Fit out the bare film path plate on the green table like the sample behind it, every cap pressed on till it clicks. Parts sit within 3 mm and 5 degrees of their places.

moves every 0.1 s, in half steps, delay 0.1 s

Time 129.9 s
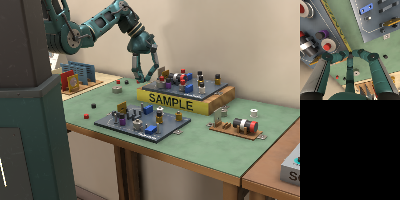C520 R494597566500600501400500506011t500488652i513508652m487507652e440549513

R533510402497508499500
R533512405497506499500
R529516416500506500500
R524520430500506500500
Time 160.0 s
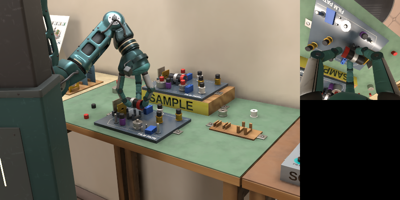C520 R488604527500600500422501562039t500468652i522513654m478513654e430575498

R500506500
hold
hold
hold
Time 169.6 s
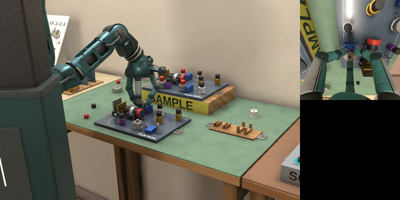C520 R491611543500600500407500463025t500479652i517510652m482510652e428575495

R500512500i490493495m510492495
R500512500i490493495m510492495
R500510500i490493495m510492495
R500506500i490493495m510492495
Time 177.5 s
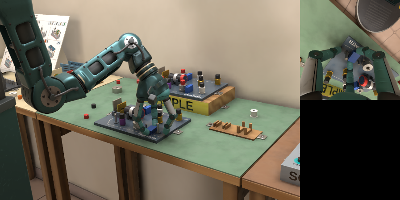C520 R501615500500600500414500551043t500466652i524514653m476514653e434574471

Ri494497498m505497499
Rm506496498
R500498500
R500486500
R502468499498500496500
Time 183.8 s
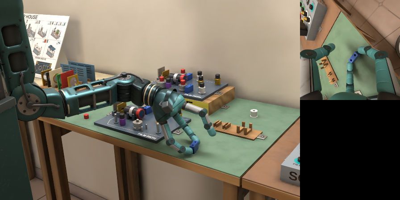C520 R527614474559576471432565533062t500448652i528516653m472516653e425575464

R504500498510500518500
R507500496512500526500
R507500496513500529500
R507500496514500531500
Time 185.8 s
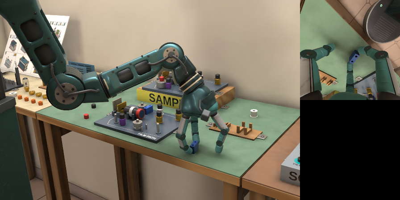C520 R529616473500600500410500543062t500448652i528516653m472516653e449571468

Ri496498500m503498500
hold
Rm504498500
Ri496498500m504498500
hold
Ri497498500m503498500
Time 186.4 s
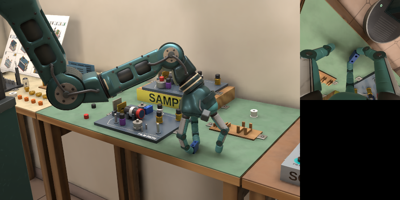C520 R529616473500600500410500543057t500448652i525514653m475514653e449571468

Ri495497499m504497499
Rm505497499
Ri494497498
Rm506497498
Ri494496498m506496498
hold
R500498500
R497486504500502500500
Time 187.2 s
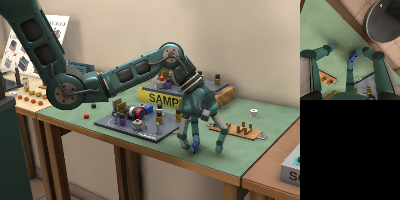C520 R529616473500600500410500543054t500448652i523513653m477514653e449571468

R493470508
R475456525500506500500
R452450542501510502500
R432456559501512502500
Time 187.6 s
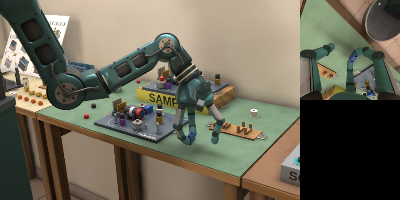C520 R525610476500600500411500546054t500448652i523513653m477514653e449571469

R422468570501514502500
R417480574501514502500
R419490573501512502500
R425498568502512504500
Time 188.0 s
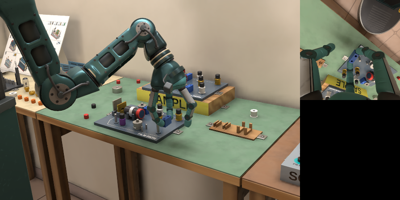C520 R509603491501600501416500555054t500448652i523513653m477514653e442573472

R434506559502512504500
R451514547501510502500
R465520532501508502500
R480522518
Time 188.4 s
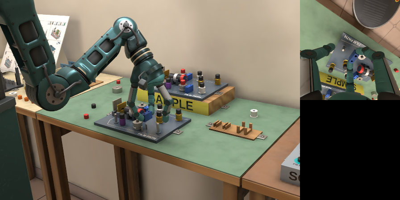C520 R497605502500600501421499561054t500448652i523513653m477514653e436573474

R492518507
R499510503
R500506500
hold
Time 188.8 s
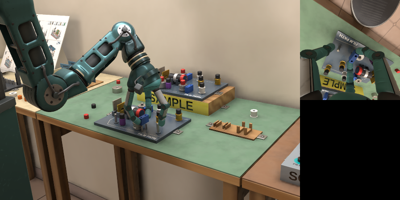C520 R495608503499600502421498562054t500448652i523513653m477514653e435574473

hold
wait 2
R500504500496500497500
R501508502
R500512500
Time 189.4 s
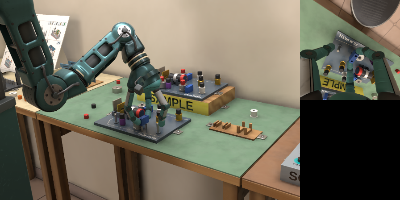C520 R495609503500600501421499562054t500448652i523513653m477514653e435574473

R500512500
R499512498
R500512500
R500512500499500498500
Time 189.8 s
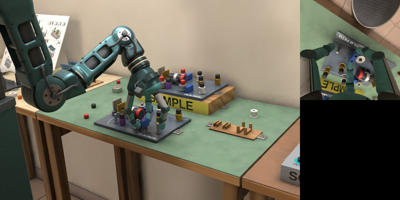C520 R495611503500600500421500562054t500448652i523513653m477514653e434574473

R500512500
R500512500
R500508500
hold
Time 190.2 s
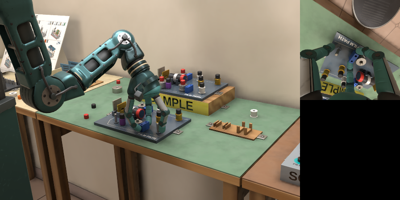C520 R495614503501600500421501562054t500448652i523513653m477514653e433574472

hold
Ri499500499m501499499
Ri499500500m501500500
Rt500499500i501500500m499500500
Rt500498500i501501500m499501500
R500500500t500497500i502501500m498501500
Rt500497500i502501500m498501500
Rt500493500i508504500m492504500
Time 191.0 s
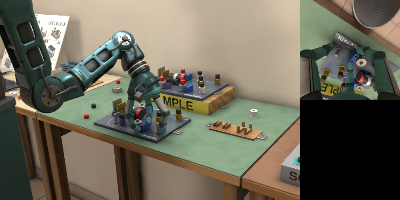C520 R495614503501600500421501562059t500446652i525515653m475515653e433574472

Ri513507499m487507499
Rt500497500i515509499m485509499
Rt500501500
Rt500504500
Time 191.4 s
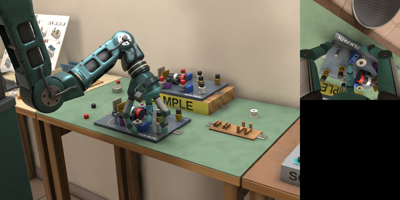C520 R495614503501600500421501562082t500440652i538522653m462522653e433574472

Rt500505500
Rt500505500
R500498500t500505500
R500496500t500504500
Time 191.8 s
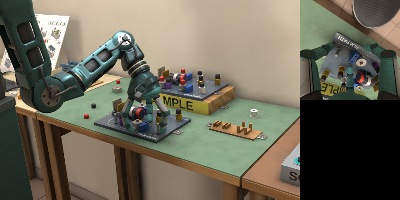C520 R495614503501600500421501562084t500445652i542524652m458524652e433574472

R500490500t500505500
R500484500t500504500
R500476500
R500474500
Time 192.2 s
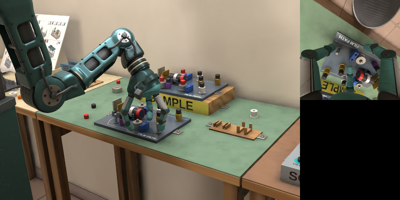C520 R495611503501600500421501562081t500451652i542524652m458524652e434574472

R500476500
R500482500
R500490500
hold
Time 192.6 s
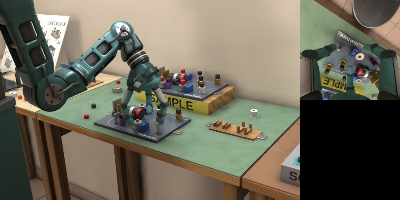C520 R495607503501600500421501562081t500451652i542524652m458524652e435574474

hold
R499492503500496500500t500501500i499500500m501499500
R498486508500492500500t500507500i494497500m506497500
R495482523500482500500t500511500i491495500m510494500
R488482541500472500500t500503500i495497500m505497500
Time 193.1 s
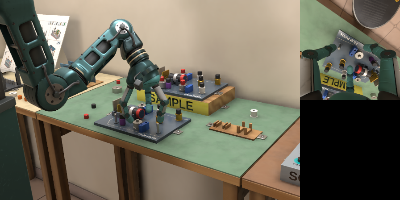C520 R495605504501600500420501560078t500453652i541524652m459524652e435573474

R481484562500466500500t500501500i499500500m501500500
R477486576501464502500t500503500i497498500m503499500
R474490587501462502500i496497499m505497499
R474492591500462500500t500502500i498499500m502499500
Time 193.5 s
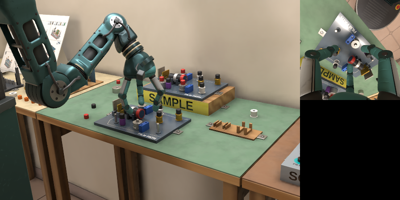C520 R492602516501600500408501540066t500458652i536521652m464521652e436573478

R472494595500462500500t500501500i498499500m502499500
R471496598500462500500t500505499i494496499m506497499
R471496598501462502500t500502500i498499500m502499500
R472498599501462502500i501500500m499500500
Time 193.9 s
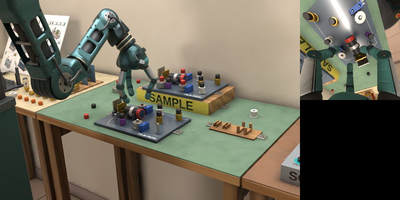C520 R486601535501600499401501513058t500462652i532518652m468518652e437571487

R472500599503462501500
R470500600503462501500
R470502600502462499500t500499500
R470504600500462500500
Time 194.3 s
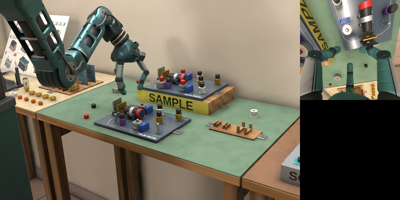C520 R479601556500600500401500485057t500463652i532518652m468518652e438567497

R472506599500462500500
R472506599503462501500
R472508595503462501500
R473510592503462501500
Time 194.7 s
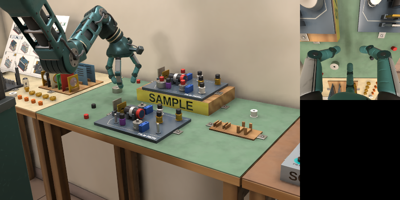C520 R473602577500600499409500459058t500463652i532519652m468518652e438560509

R474514587503462501500
R478518580503464501500
R482520567502468499500
R487522555502472499500
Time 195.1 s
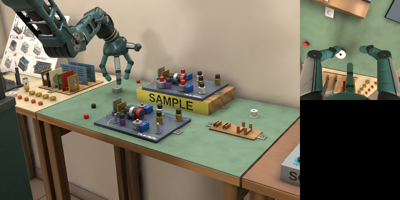C520 R467605596500600499424499436058t500463652i532519652m468518652e438551521

R492522536502476499500
R495520521503482501500
R498518508501490502500
R499514503500496500500
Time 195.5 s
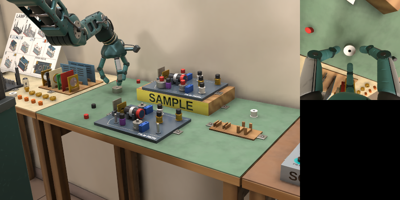C520 R465609604500600500436500423058t500463652i532519652m468518652e439545527

hold
hold
R500500500
hold
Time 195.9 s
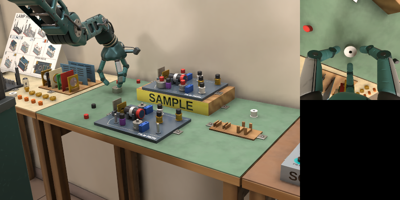C520 R465611605500600500438500422058t500463652i532519652m468518652e439544527

R502502499t500503500i498499500m502499500
R502508499t500505500i497498500m504498500
R501516497
R502522499t500505500i497498500m504498500
R502526499t500505500i497498500m503498500
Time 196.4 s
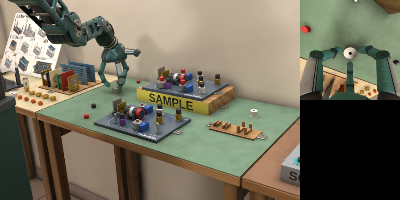C520 R465613604500600500438500422051t500467652i530517652m471517652e439544527

R500522500t500505500i497498500m503498500
R499516498t500505500i497498500m503498500
Rt500505500i497498500m503498500
R500502500t500505500i497498500m503498500
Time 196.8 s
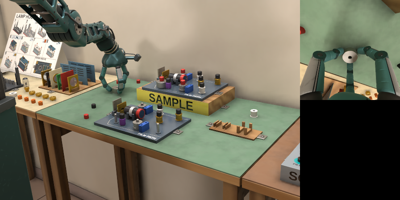C520 R465617604500600500438500422041t500473652i526515652m475515652e439543528

Rt500499500i497498501m503498501
Ri497498501m499500501
Rt500503499i497499499m503498499
Rt500509497i493496496m508495496
Ri493496496m509495496
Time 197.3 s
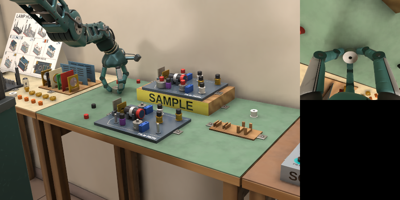C520 R465617604500600500438500422038t500474652i524514653m476514653e439543529

Ri493496497
Ri492496497
Rm509495497
Rt500507498
Rm509495496
Rt500508497i491495497
R500496500m510495496
